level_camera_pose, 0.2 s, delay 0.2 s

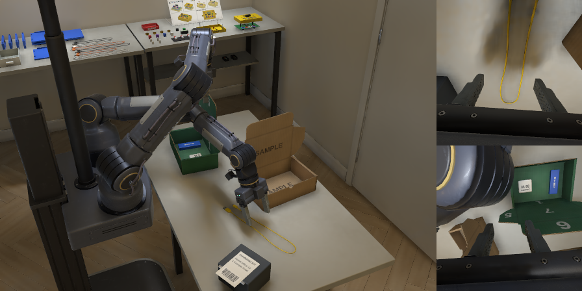R -67 735 1456, 0 100 0, -26 0 97, 49. L 118 1021 1114, 23 94 -25, 73 0 68, 80. Base. Camera 1085, -1 55 84, 100 2 0
R483684614500600500474500597049 L529755529523594475573500568080 B500500500

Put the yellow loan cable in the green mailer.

L530759529
